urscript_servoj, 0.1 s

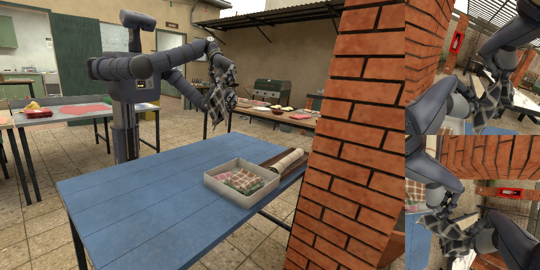R joints 93 3 -70 70 34 -101 6, 665 -39 454, 24 -69 -68, 88 45 -15, 0, tips 16 36 125, 22 49 125, 3 52 124, -13 47 122, -28 49 109. L joints 43 24 -36 100 36 -39 71, 652 11 375, 28 -87 -41, -94 -17 -28, 0, tips 16 -39 124, 22 -52 126, 4 -51 124, -13 -47 122, -28 -49 109. Torso joints 789. Base. Camera 1106 -750 529, -56 76 -32, 79 61 4
servoj([1.6166, 0.0476, -1.2270, 1.2230, 0.5874, -1.7638, 0.1093]) # right
rq_move(255) # right
set_thumb([0.016, 0.036, 0.125]) # right
set_index([0.022, 0.049, 0.125]) # right
set_middle([0.003, 0.052, 0.124]) # right
set_ring([-0.013, 0.047, 0.122]) # right
set_little([-0.028, 0.049, 0.109]) # right
servoj([0.7434, 0.4208, -0.6300, 1.7528, 0.6282, -0.6807, 1.2438]) # left
rq_move(255) # left
set_thumb([0.016, -0.039, 0.124]) # left
set_index([0.022, -0.052, 0.126]) # left
set_middle([0.004, -0.051, 0.124]) # left
set_ring([-0.013, -0.047, 0.122]) # left
set_little([-0.028, -0.049, 0.109]) # left
set_torso([0.789])
set_base([0.000, 0.000, 0.0000])

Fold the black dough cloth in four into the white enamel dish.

servoj([1.6079, 0.0490, -1.2314, 1.2266, 0.5828, -1.7601, 0.1147]) # right
set_thumb([0.020, 0.077, 0.102]) # right
set_index([0.018, 0.026, 0.112]) # right
set_middle([0.004, 0.043, 0.119]) # right
servoj([0.7342, 0.4213, -0.6352, 1.7475, 0.6222, -0.6665, 1.2433]) # left
set_thumb([0.021, -0.077, 0.102]) # left
set_index([0.018, -0.026, 0.113]) # left
set_middle([0.005, -0.042, 0.120]) # left
set_torso([0.814])
set_base([0.000, 0.000, -0.0004])
